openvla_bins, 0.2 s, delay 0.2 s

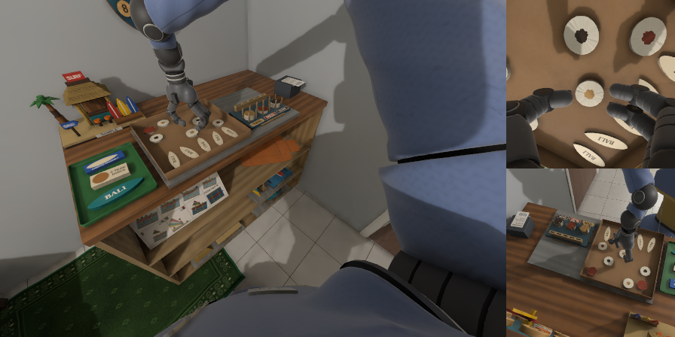R -253 -175 697, 0 66 75, 97 18 -15, 48, tips 0 -36 159, 15 35 160, -15 35 160. Base. Camera 456, 0 -67 -74

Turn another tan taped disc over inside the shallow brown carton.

128 133 133 128 128 128 81 128 128 128 128 128 128 128 128 128 128 128 128
